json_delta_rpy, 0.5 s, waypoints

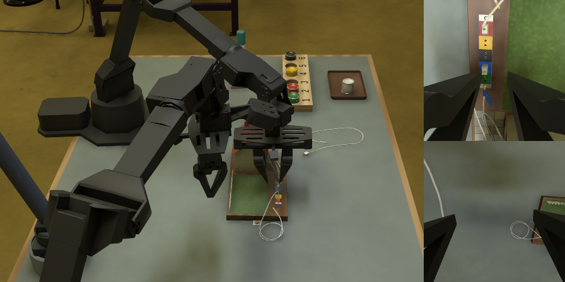R 288 0 175, 2 -4 -100, -5 100 -4, 66. L 410 162 53, 3 -1 -100, -99 10 -3, 22. Camera 310 -849 832, -2 83 -56, 100 -1 -4

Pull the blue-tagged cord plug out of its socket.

{"right": {"position": {"x": -0.2, "y": 0.0, "z": 0.0}, "rotation": {"roll": 0.0, "pitch": 0.1, "yaw": 0.0}}, "left": {"position": {"x": 4.7, "y": -4.1, "z": -11.7}, "rotation": {"roll": -1.2, "pitch": -0.3, "yaw": 0.6}}}
